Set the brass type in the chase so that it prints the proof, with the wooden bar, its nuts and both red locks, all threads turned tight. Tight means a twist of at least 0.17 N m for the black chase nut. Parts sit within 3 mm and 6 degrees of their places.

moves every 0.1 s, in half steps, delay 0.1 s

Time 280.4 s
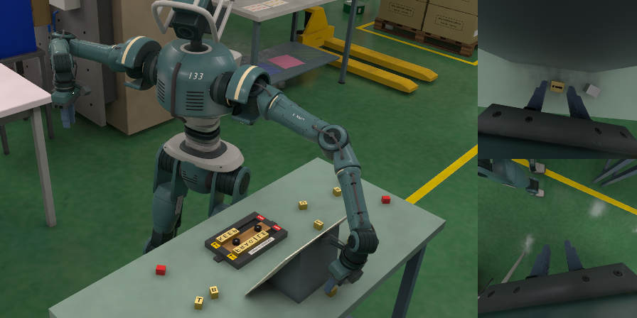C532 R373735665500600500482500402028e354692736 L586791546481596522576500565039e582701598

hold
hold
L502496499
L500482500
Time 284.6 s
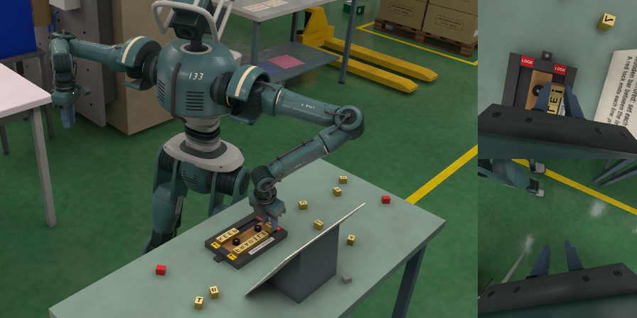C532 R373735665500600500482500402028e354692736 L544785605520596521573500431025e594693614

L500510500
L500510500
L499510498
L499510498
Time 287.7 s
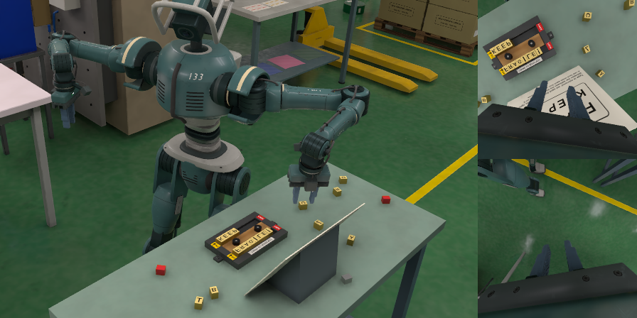C532 R373735665500600500482500402028e354692736 L566744586497598520599499517039e602688642

L583440427502458501500e493468464
L590470417502474501500e490472445
L592494412
L592508412
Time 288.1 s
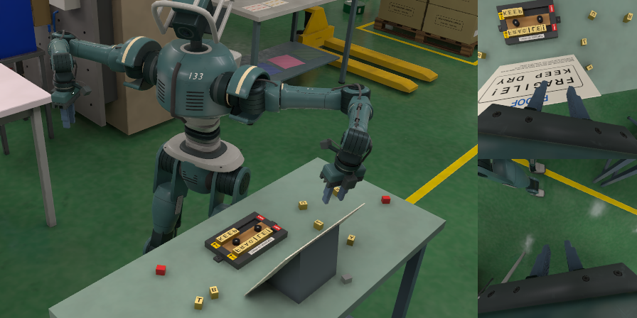C532 R373735665500600500482500402028e354692736 L584733570490597520591501543039e601684635

L587526420499498498500
L568552440
L543580464
L519606488
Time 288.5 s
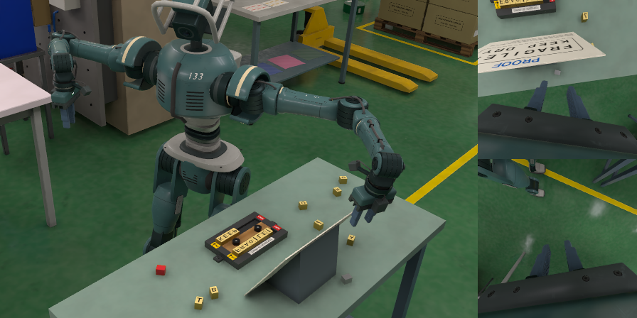C532 R373735665500600500482500402028e354692736 L600741555489597521590501544039e596687619

L502624506
L494628514
L494622516
L494610514
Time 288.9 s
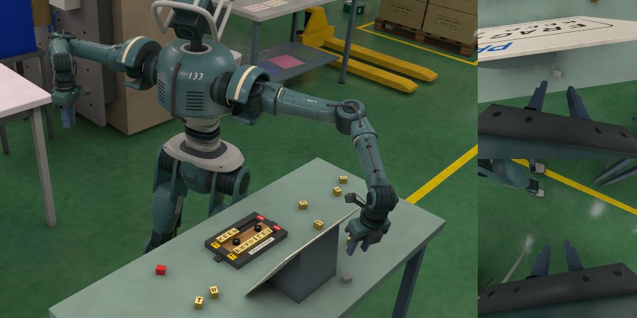C532 R373735665500600500482500402028e354692736 L601768556490597521590500543039e595689616

L495588510
L497558505
L499530502
L499514502
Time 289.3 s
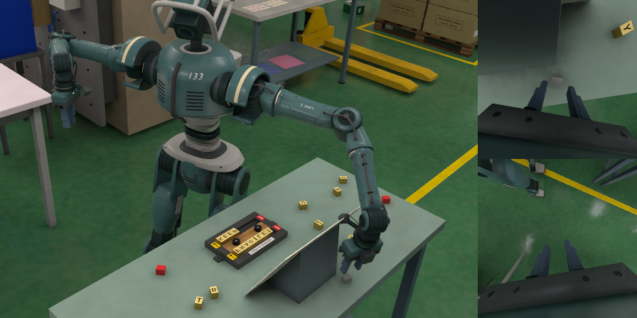C532 R373735665500600500482500402028e354692736 L600785558490597521590500543039e592693611

L500506500
L500502500
hold
hold
L499516504
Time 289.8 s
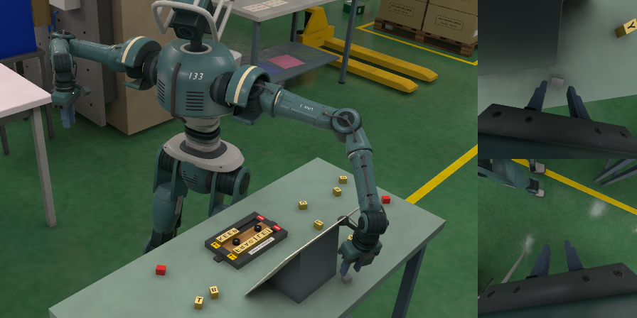C532 R373735665500600500482500402028e354692736 L600786559490597520590500543039e592693610

L496530507500498500500
L495534506
L495530506500498500478
L497518505
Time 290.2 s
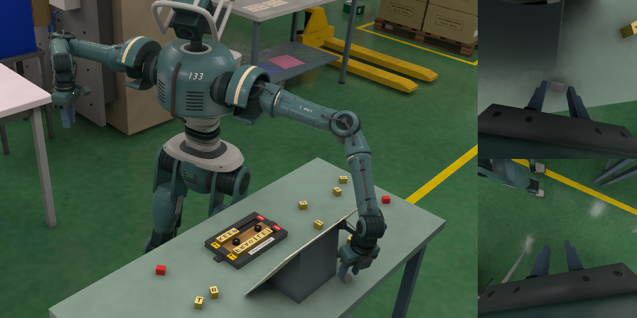C532 R373735665500600500482500402028e354692736 L599791560490597520590500544039e591695609

hold
hold
L500498500
L500482500
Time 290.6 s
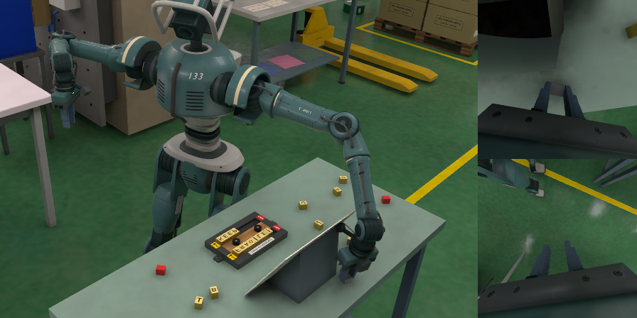C532 R373735665500600500482500402028e354692736 L599794560490597520590500544025e590695608

L501458498
L502422493
L505394488500502500500
L511378480
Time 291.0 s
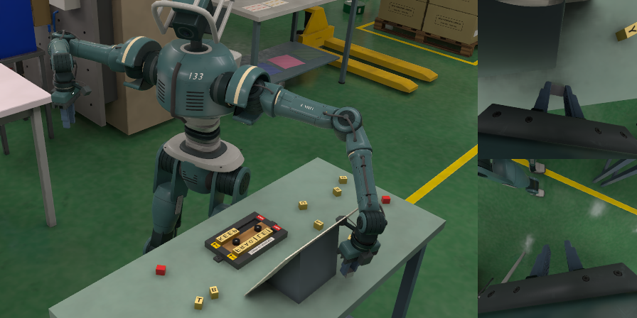C532 R373735665500600500482500402028e354692736 L599784560490597520590500544025e593692612

L517374472
L517374468
L515374468
L506382477
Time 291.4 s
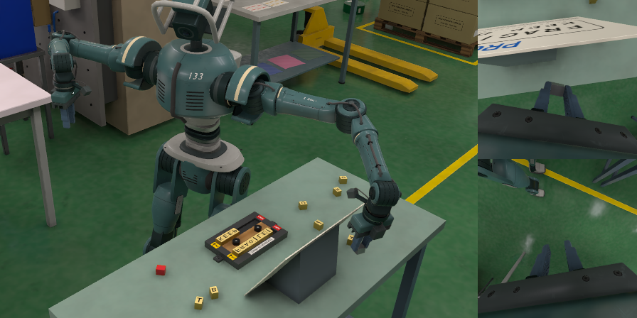C532 R373735665500600500482500402028e354692736 L602757554490598520590500544025e595688616

L493394490
L465420517e511502516
L438446544
L416470569
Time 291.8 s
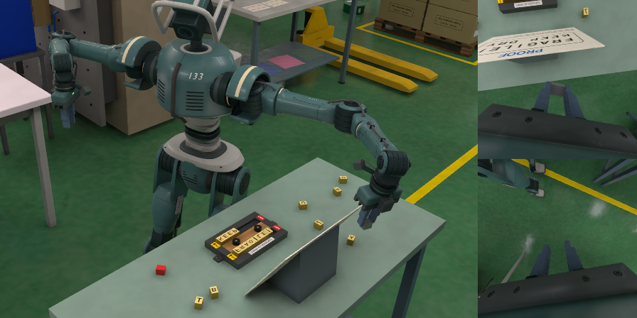C532 R373735665500600500482500402028e354692736 L600734552491598520590500544025e595688616

L402488584
L395500588501504502500
L394510584501510502500e512478559
L396532579501522502500
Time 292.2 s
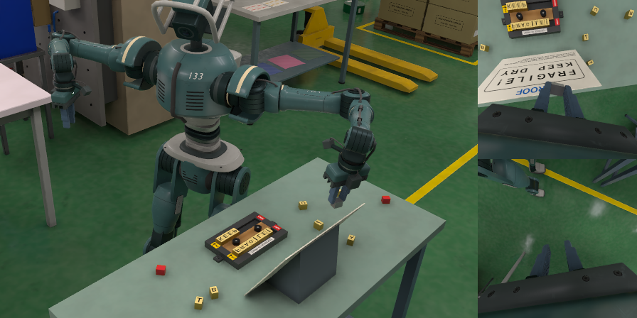C532 R373735665500600500482500402028e354692736 L580729569492598519590499543025e600685632

L400554570499536502500
L406572562499548502500
L412584554499554502500
L413592551498558501500
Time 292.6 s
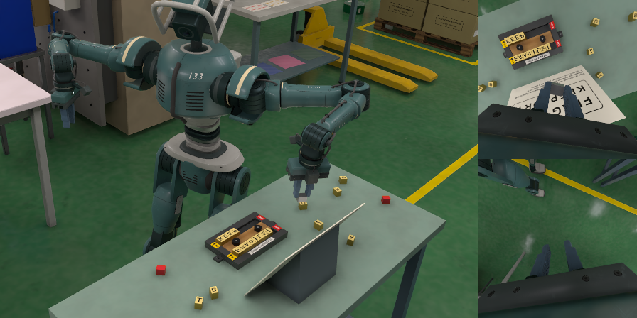C532 R373735665500600500482500402028e354692736 L559740584497598519598500519025e601683638

L413592551500560500500
L414588549502560499500
L416588548502560499500
L418586548502558499500
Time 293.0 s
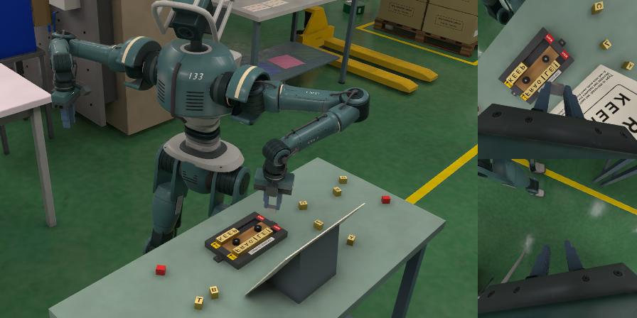C532 R373735665500600500482500402028e354692736 L540760595506598518596499474025e598685624

L422582546504554501500
L436572538504544501500
L454560526502534499500
L475546516502518499500
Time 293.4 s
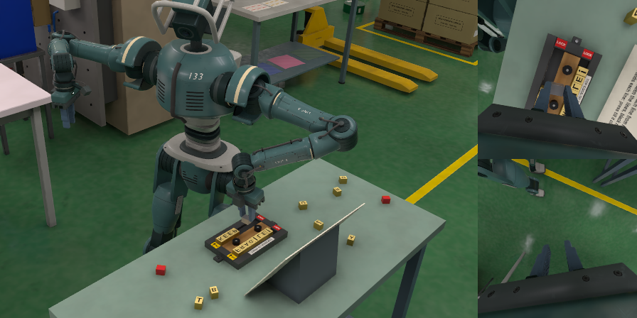C532 R373735665500600500482500402028e354692736 L524778605514598517578500438025e586698603

L493532504e483514484
L500518500500500500500e491502492
L499508498
hold
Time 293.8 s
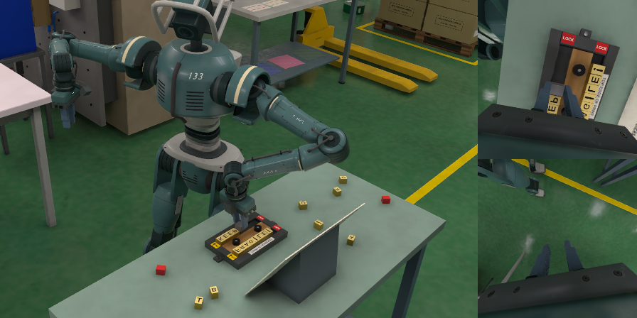C532 R373735665500600500482500402028e354692736 L520786607516597516573500431025e581703597

hold
hold
L501502502
L499504502
L498506501500502500500
